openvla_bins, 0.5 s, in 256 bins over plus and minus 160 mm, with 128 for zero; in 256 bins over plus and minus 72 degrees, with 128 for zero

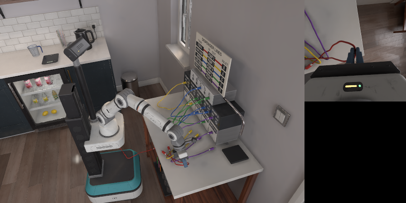R 190 362 1237, 30 87 39, 14 36 -92, 5. Base. Camera 1997, -6 -78 -63

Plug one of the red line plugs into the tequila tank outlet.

142 68 96 118 146 126 1 128 128 128
